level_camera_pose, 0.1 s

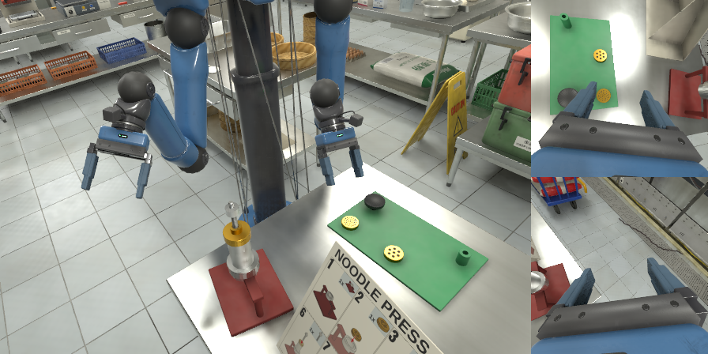R -356 444 535, -20 62 -76, -93 -35 -4, 94. L 157 588 694, 18 79 -59, -92 -9 -39, 78. Base. Camera 780, -6 63 77, 100 9 0
R411611384480562424407465496094 L539647423518579441408491461078 B500500500

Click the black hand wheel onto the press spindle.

L548655429525578442411495456081
